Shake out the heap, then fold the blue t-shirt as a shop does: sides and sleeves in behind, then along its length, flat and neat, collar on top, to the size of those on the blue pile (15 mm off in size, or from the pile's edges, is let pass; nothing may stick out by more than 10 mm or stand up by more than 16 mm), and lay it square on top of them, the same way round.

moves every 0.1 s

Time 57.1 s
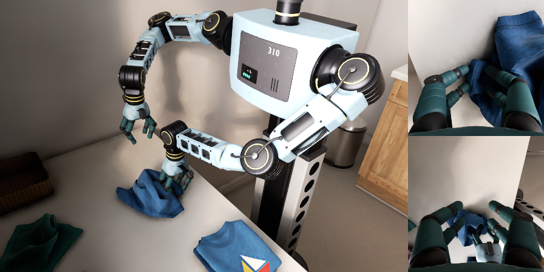C534 R450652468500600500580500560044t519470631i519530631m481530631r481470631e468578540 L484685440499600500420500439025t519522630i519480630m481480630r481521630e543617393

Li500504499m500505499r500494499
Lt500499501i500500501m500500501r500499501
L502501500i500498502m500498502r500502502
Lt500501501i500498502m500497502
L502502499
Li500499501r500502501
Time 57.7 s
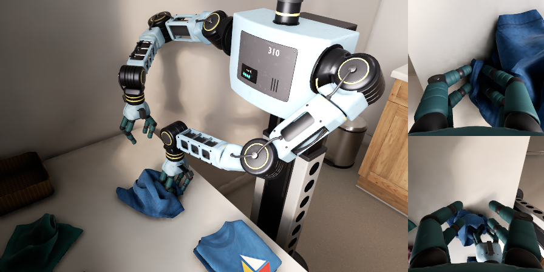C534 R450652468500600500580500560044t519470631i519530631m481530631r481470631e468578540 L484686440500600500420500439016t519517630i519485630m481485630r481514629e543617393

L501502499i500499501
Lm500499501r500503502
Lt500501501i500499501m500498501
Lt500503501i500497500m500497501r500505502
Lt500504501i500495500m500495500r500507502
L501503499t500505501i500495500m500495500r500508502
Lt500505501r500509502
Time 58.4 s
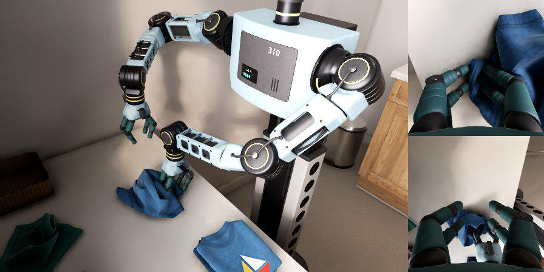C534 R450652468500600500580500560044t519470631i519530631m481530631r481470631e468578540 L484686440499600500420500439024t519519631i519479631m481479631r481516630e543617393

L501503499i500498500r500509502
L501502499t500502501i500501500m500501500r500507502
Lr500503502
L501502499500500499500t500496499i500507498m500506498r500496499
Lt500493498i500511497m500511497r500490498
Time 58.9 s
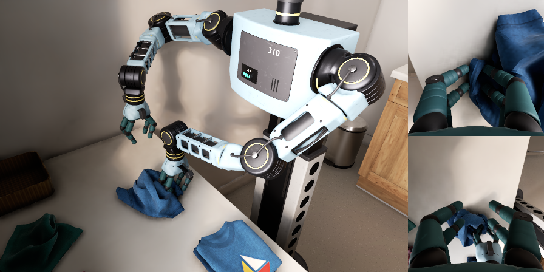C534 R450652468500600500580500560044t519470631i519530631m481530631r481470631e468578540 L484686440500600500420500439020t519519630i519482630m481482630r481516630e543617393

L502503499t500488496i500518494m500518494r500483494
Lt500487495i500519492m500519492r500482492
Lt500487495i500519491m500519491r500481491
Lt500492497i500511495m500513494r500487494
L501501500t500495499i500507497m500509497r500490497
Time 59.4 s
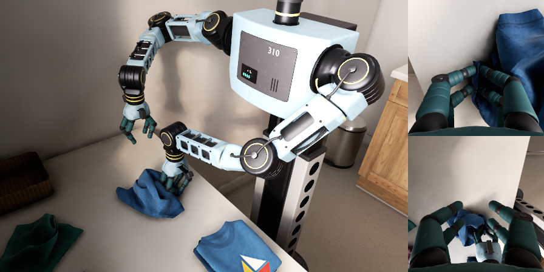C534 R450652468500600500580500560044t519470631i519530631m481530631r481470631e468578540 L484686440500600500420500440001t519510628i519493627m481490628r481508628e543617393

Lt500497500i500504499m500506498r500494498
L501502500t500499501i500502500m500503500r500497500
Lt500501501i500500501m500502500r500499500
Lt500498499i500505498m500506498r500494498
Lt500498500i500504499m500506498r500495499
Lt500492497i500512494m500514494r500487494
Lt500485493i500522487m500524486r500477486
Lt500483491i500526484m500527483r500474483
L502502500m500527483
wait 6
Rt500488500i500512500m500512500r500488500 L503496500
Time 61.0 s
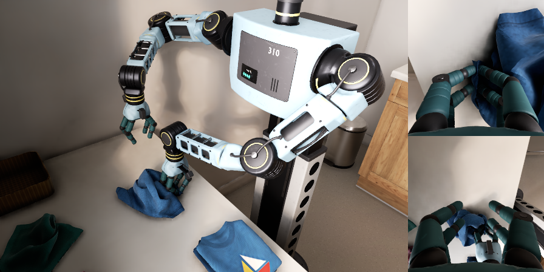C534 R450652468500600500580500560044t519470631i519530631m481530631r481470631e468578540 L484686440500600500420500439000t519509628i519493628m481491629r481507628e543617394

R502499500t500477500i500523500m500523500r500477500 L504490500
R502499501 L504484500r500474483
R503499501 L505480500t500483491
L506477500
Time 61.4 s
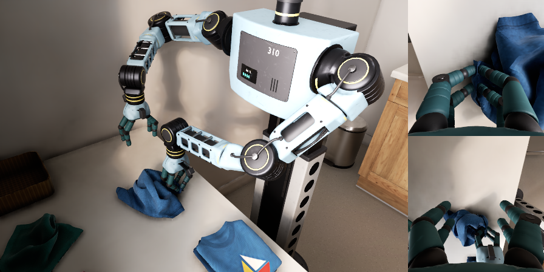C534 R451652468500600500580500560086t519448631i519551632m481551632r481449632e468578541 L485682440500600500420500440000t519509628i519493628m481491629r481507628e543616392

R503500501 L506475500
R503500501 L507474499
R503500501 L507474498
R503499501 L508473497
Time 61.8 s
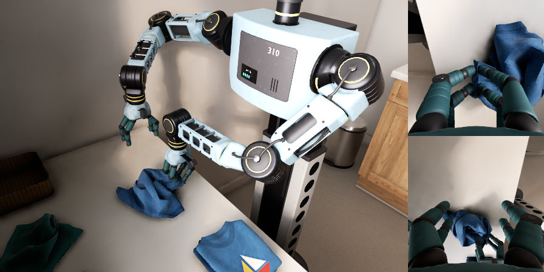C534 R451652469500600500580500560089t519447631i519552631m481552631r481448631e468578541 L487674440500600500420500439000t519509628i519493628m481491629r481507628e543616388

R503499501 L508472497
R503499502 L509472496e497493488
R503500502 L510472494e495489485
R504500502 L510472493
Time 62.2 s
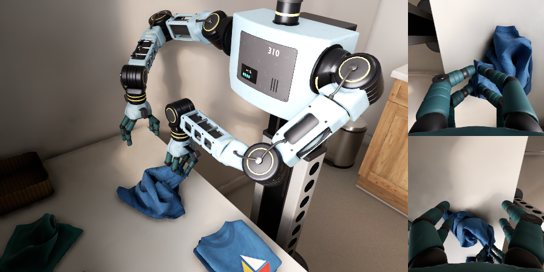C534 R452652469500600500580500560089t519447631i519552631m481552631r481448631e468577541 L489664439500600500420500439000t519509628i519493628m481491629r481507628e543614384

L511473492
R504499501 L511474491e497489485
R504499501 L512474490e495485482
L511475488e494481479
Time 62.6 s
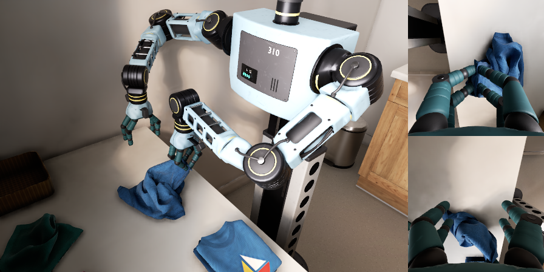C534 R452652470500600500580500560089t519447631i519552631m481552631r481448631e469576542 L492655436500600500420500439000t519509628i519493628m481491629r481507628e542610378

R503500501 L512476487e495480478
R503499501 L512478486e496479478
R503499502 L512479486e496477478
R503499502 L512481486e497476478
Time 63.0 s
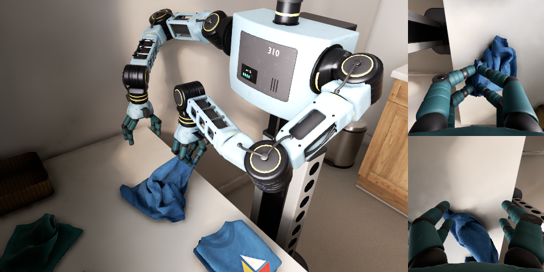C534 R453652470500600500580500560089t519447631i519552631m481552631r481448631e469576542 L496648432500600500420500439000t519509628i519493628m481491629r481507628e541603370

R503500501 L511482486e499477479
R503500501 L511484485e502482482
R503500501 L511485485e504487485
R503499501 L511486486e504486485
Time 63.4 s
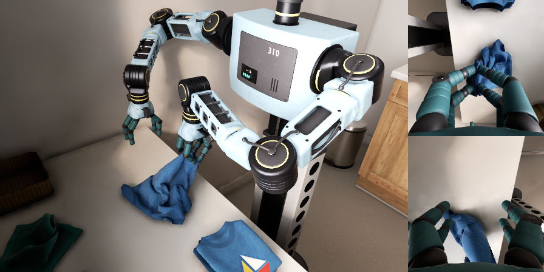C534 R454652471500600500580500560089t519447631i519552631m481552631r481448631e469576543 L499642427500600500420500439000t519509628i519493628m481491629r481507628e541597363

R503499501 L510488486e504483484
R503499501 L509489488e504485486
L508491489
L506494492
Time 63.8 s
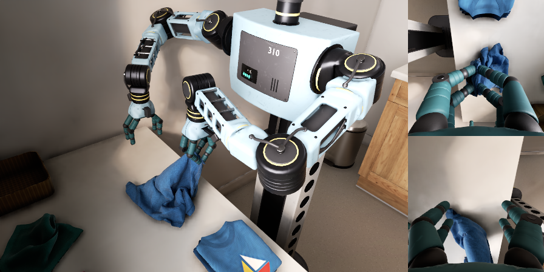C534 R454652471500600500580500560089t519447631i519552631m481552631r481448631e469575543 L502638423500600500420500439000t519509628i519493628m481491629r481507628e543592358

L504497496
hold
hold
hold
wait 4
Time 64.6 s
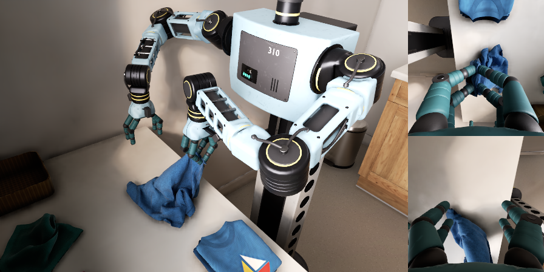C534 R454652471500600500580500560089t519447631i519552631m481552631r481448631e469575543 L503638422500600500420500439000t519509628i519493628m481491629r481507628e544592358

hold
R502499500
R502496500e499498499 L501496500e499496500
R502490500e499492499 L502490500e499490500
R501482500e500485499 L502482500e499483500
R501474500e500478500 L502474500e499477501
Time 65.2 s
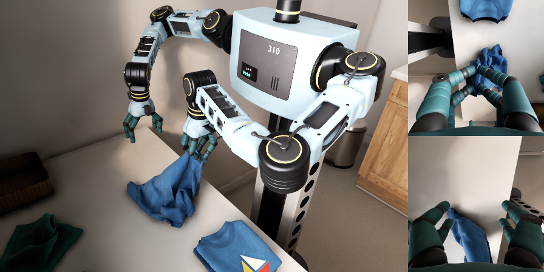C534 R454649471500600500580500560089t519447631i519552631m481552631r481448631e469573543 L503635422500600500420500440000t519509628i519493628m481491629r481507628e544589357

R502469500e500474500 L501469500e499473501
R502468500e500473500 L501469500e499471501
R501471500e499473499 L501471500e499472500
R501474500e499476499 L502474499e500474500
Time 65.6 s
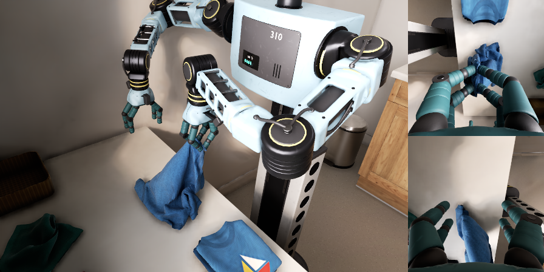C534 R454639471500600500580500560089t519447631i519552631m481552631r481448631e470564543 L503625422500600500420500439000t519509628i519493628m481491629r481507628e543580358

R500474500e499476499 L502475499e500475500
R501475500e499476499 L502475499e500476501
R502474500e499476499 L501474500e499475501
R502476500e499477499 L501475500e499476501
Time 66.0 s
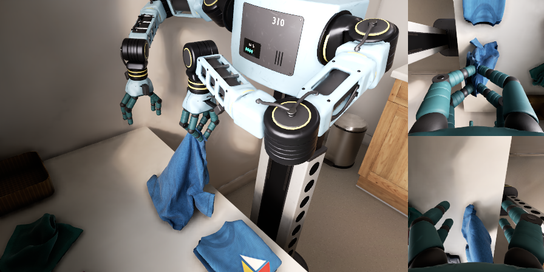C534 R454631471500600500580500560089t519447631i519552631m481552631r481448631e470555543 L503616422500600500420500439000t519509628i519493628m481491629r481507628e543571357

R502477500e499478499 L501477500e499476501
R501478500e499478499 L502478500e500477501
R501476499e499477499 L502476500e500476501
R501474500e499476499 L502475500e500475501
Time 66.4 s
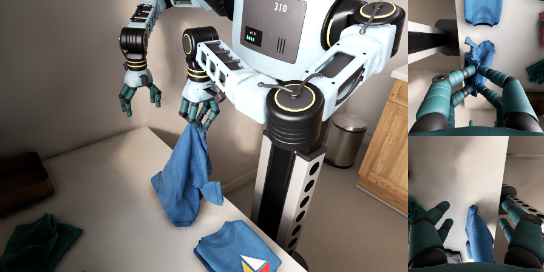C534 R454624471500600500580500560089t519447631i519552631m481552631r481448631e470547543 L503609422500600500420500439000t519509628i519493628m481491629r481507628e543563357

R502474500e499475499 L502474500e500474501
R502474500e499475499 L502474500e500474501
R502476500e499476498 L502477500e500475501
R502482500e499480498 L502482499e501479501
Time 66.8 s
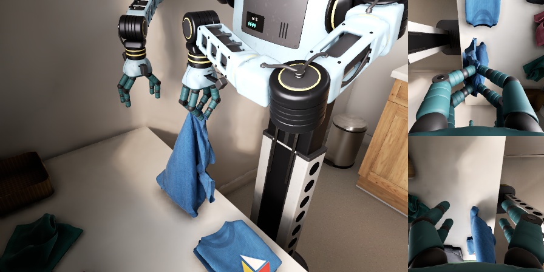C534 R454614471500600500580500560089t519447631i519552631m481552631r481448631e470538543 L503600422500600500420500439000t519509628i519493628m481491629r481507628e543555358

R502489500e499488498 L501490499
hold
hold
hold
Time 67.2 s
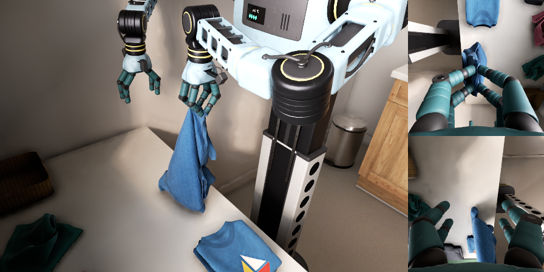C534 R454612471500600500580500560089t519447631i519552631m481552631r481448631e469535543 L503598422500600500420501439000t519509628i519493628m481491629r481507628e544552358

hold
hold
hold
L502499500
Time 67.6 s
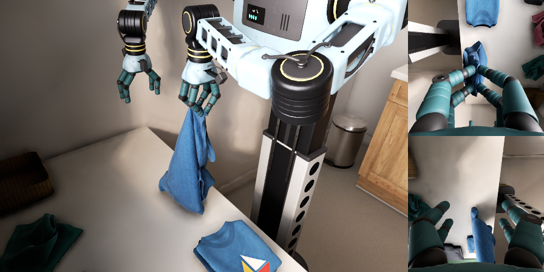C534 R454612471500600500580500560089t519447631i519552631m481552631r481448631e469535543 L503598422500600500420500439000t519509628i519493628m481491629r481507628e544552358

hold
hold
hold
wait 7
R503500498499501500500t500505500i500496500m500496500r500504500 L501494499500497500500
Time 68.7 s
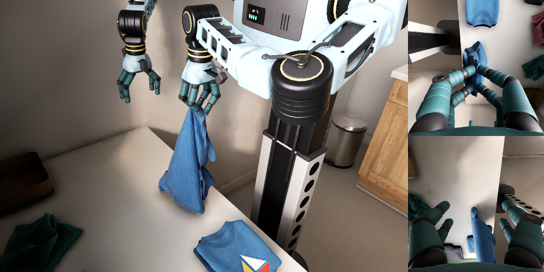C534 R454612471500600500580500560089t519447631i519552631m481552631r481448631e470535543 L503598422500600500420501439000t519509628i519493628m481491629r481507628e544552358

R504500496497502499500t500512500i500489500m500489500r500511500 L501489498500494500500
R505500495495504498500t500512500i500489500m500489500r500511500 L500484498500491500500e496487498
R506500494494505498500t500505500i500489500m500489500r500511500 L499482497500489500500e495480496
R507500494494505498500t500505500i500496500m500496500r500504500 L498480497500488500500e495479496
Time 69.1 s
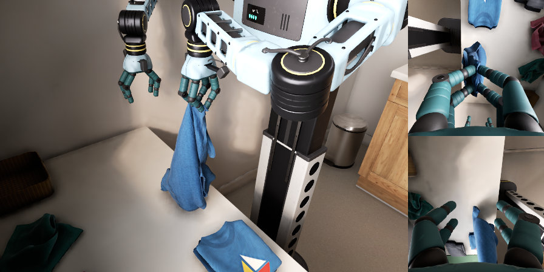C534 R455612470502600495582501557067t519459631i519542631m481542631r481458631e470534544 L502593421500600500426500433000t519509628i519493628m481491629r481507628e543549357

R507500493493505498500t500501500i500499500m500499500r500501500 L498479496500487500500e496477495
R507500493493506498500t500508499i500491499m500491499r500509499 L497479495500486500500e496477496
R508500492492507498500t500501500i500499500m500499500r500501500 L496478494500484500500
R508501492492507498500t500507500i500489499m500489499r500511499 L495478493500484500500
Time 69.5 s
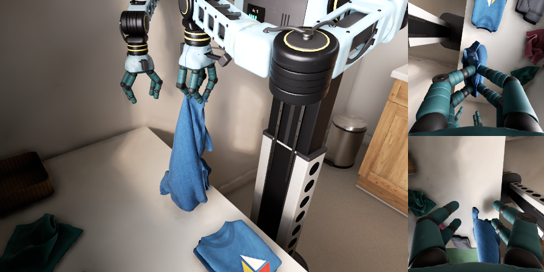C534 R457613467504599487586504551056t519464631i519536631m481536631r481464631e471533545 L501586419500600500438500422000t518509628i519493628m481491629r481507628e542541355

R509501491491507497500t500498500i500502500m500502500r500498500 L495477493500483500500e498482498
R509501491491507497500t500498500 L494478492499483500500e499477496
R509501490490508497500 L493478491500482500500e499477497
R509501490490508497500 L492479490500481500500
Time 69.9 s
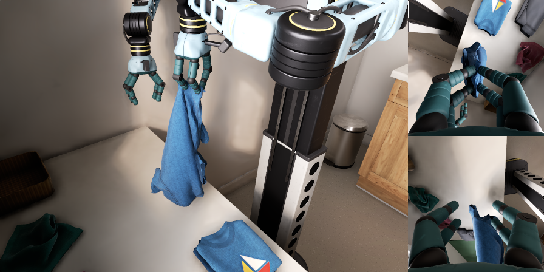C534 R460613464505597477590506543058t519463631i519537631m481537631r481463631e472531546 L498579417501600500455500411000t518509628i519493628m481491629r481507628e541534355

R510501490490508497500 L491479490500481500500
R510501490490508497500 L490480489500480501500e499483500
R510501490490508497500 L490482488500480500500e500480498
R510501490490508497500 L488483487500480501500e501478499
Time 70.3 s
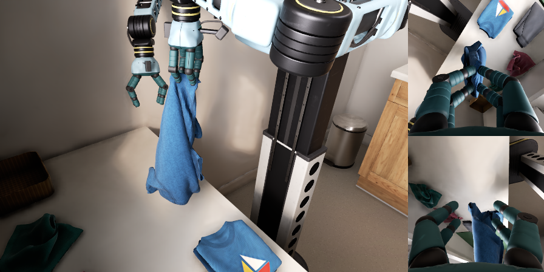C534 R462614460506594465594507534059t519462631i519538631m481538631r481462631e473529547 L494572413500600500477500403000t518509628i519493628m481491629r481507628e541529354

R510501490490508497500 L488484486500481500500e501485499
R510501490490508497500 L487486486500481501500
R510501490490508497500 L487487485500481500500
R510502490490508497500 L486489484499481500500
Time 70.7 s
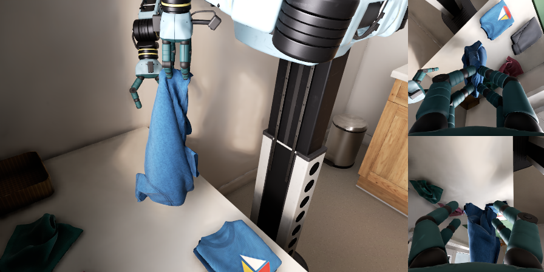C534 R465614457506589454597506524059t519462631i519538631m481538631r481462631e474528548 L489568409500600500499500400000t518509628i519493628m481491629r481507628e542525354

R510502490490508497500 L486489484499481500500
R510501490490508497500 L485491484499481501500
R510501491491508497500 L485492485500482501500
R509501491491507497500 L485494484500483501500
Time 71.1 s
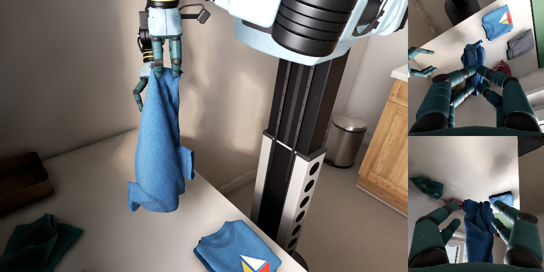C534 R468615453504583444599505514059t519462631i519538631m481538631r481462631e474528548 L484565403501600500521500402000t518509628i519493628m481491629r481507628e541523354

R509501491492507497500 L486495484500484501500
R508501492492506498500 L486496485500485500500
R508501492492506498500 L486497485500485500500
R508501493493506498500 L487498486500486500500
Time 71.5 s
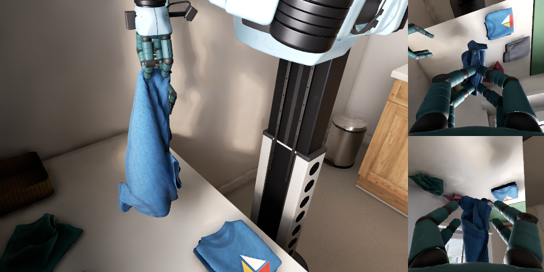C534 R470615450502578437600503507059t519462631i519538631m481538631r481462631e474529548 L479563399501600500536500407000t518509628i519493628m481491629r481507628e540522355

R508501493493505498500 L488498487499487501500
R507501494494505498500 L490499488499489501500
R506501495495504499500 L491499489499490501500
R505500497497503499500
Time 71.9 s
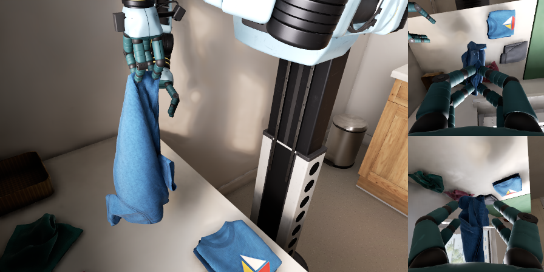C534 R472616448499572430600501500059t519462631i519538631m481538631r481462631e474531548 L474563394501600500551499414000t518509628i519493628m481491629r481507628e539521356

R504500498 L498499496
hold
hold
hold
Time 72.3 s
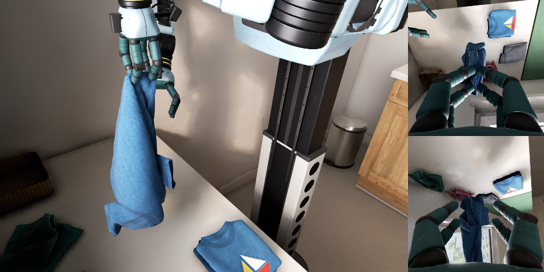C534 R472616447499571430600500499059t519462631i519538631m481538631r481462631e474531548 L473563393500600499553499415000t518509628i519493628m481491629r481507628e539521356

hold
hold
hold
hold
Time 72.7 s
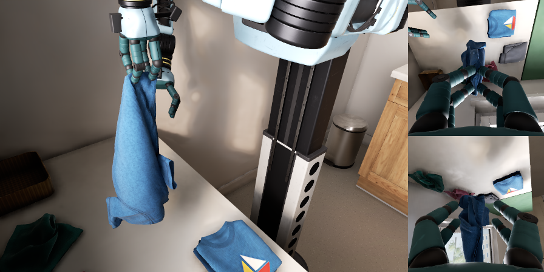C534 R472616447499571430600500499059t519462631i519538631m481538631r481462631e474531548 L473563393500600499553499415000t518509628i519493628m481491629r481507628e539521356

hold
hold
hold
hold
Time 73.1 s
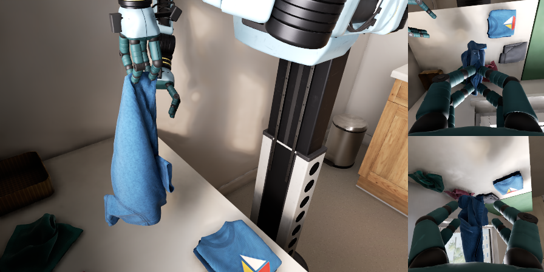C534 R472616447499571430600500499059t519462631i519538631m481538631r481462631e474531548 L473563393500600499553499415000t518509628i519493628m481491629r481507628e539521356

hold
hold
hold
hold
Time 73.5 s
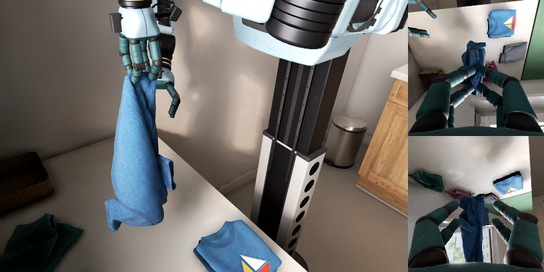C534 R472616447499571430600500499059t519462631i519538631m481538631r481462631e474531548 L473563393500600499553499415000t518509628i519493628m481491629r481507628e539521356

hold
hold
hold
hold
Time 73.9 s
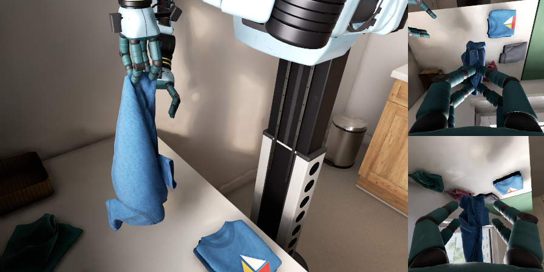C534 R472616447499571430600500499059t519462631i519538631m481538631r481462631e474531548 L473563393500600499553499415000t518509628i519493628m481491629r481507628e539521356

hold
hold
hold
hold
